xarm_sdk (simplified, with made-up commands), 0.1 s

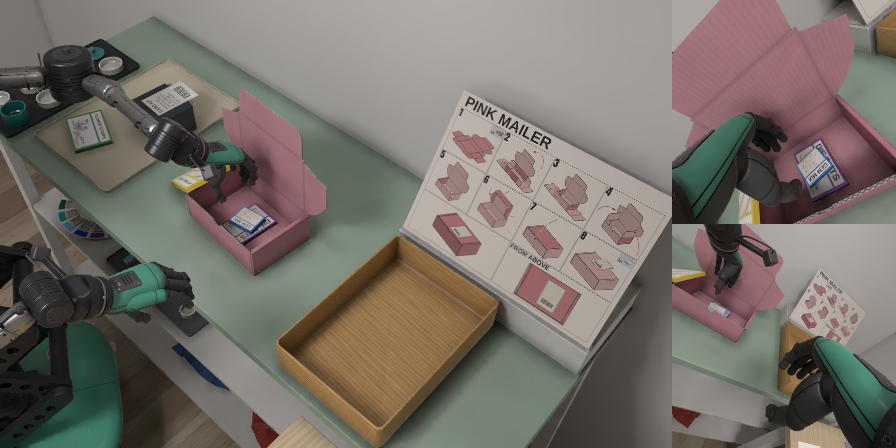R 438 -349 1003, 24 9 -97, 91 32 25, 50, tips 15 14 125, 21 79 125, 4 79 125, -12 80 121, -28 82 109. L 618 -49 923, 6 0 -100, -91 -42 -5, 52, tips 15 -15 124, 21 -86 126, 4 -78 125, -12 -86 122, -27 -76 109. Base. Camera 508 -1064 1947, 20 63 -75, 95 -31 0
right.set_servo_cartesian([438.2, -349.1, 1003.0, 165.3, -0.6, 109.7])
right.set_gripper_position(445)
right.move_thumb(14.8, 14.1, 124.6)
right.move_index(20.9, 79.4, 125.4)
right.move_middle(3.7, 79.4, 125.3)
right.move_ring(-12.2, 79.8, 121.1)
right.move_little(-27.8, 82.1, 109.5)
left.set_servo_cartesian([618.3, -49.2, 922.7, -177.1, -1.6, -65.2])
left.set_gripper_position(458)
left.move_thumb(15.0, -15.1, 124.2)
left.move_index(20.7, -85.9, 125.7)
left.move_middle(4.0, -77.7, 125.2)
left.move_ring(-12.3, -86.3, 121.7)
left.move_little(-27.2, -75.9, 109.2)
base.move(0.0, 0.0, 0.0)

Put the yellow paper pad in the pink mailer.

right.set_servo_cartesian([438.1, -348.8, 1003.2, 165.2, -0.5, 109.7])
right.set_gripper_position(443)
right.move_thumb(14.8, 14.5, 124.8)
right.move_index(20.9, 78.8, 125.3)
right.move_ring(-12.2, 79.9, 121.2)
right.move_little(-27.9, 82.1, 109.5)
left.set_servo_cartesian([618.3, -49.0, 922.7, -177.1, -1.5, -65.2])
left.set_gripper_position(402)
left.move_thumb(15.0, -18.0, 124.2)
left.move_index(20.7, -81.9, 125.7)
left.move_middle(4.0, -72.7, 125.2)
left.move_ring(-12.4, -81.2, 121.7)
left.move_little(-27.2, -70.9, 109.2)
base.move(-0.1, 0.0, 0.0)
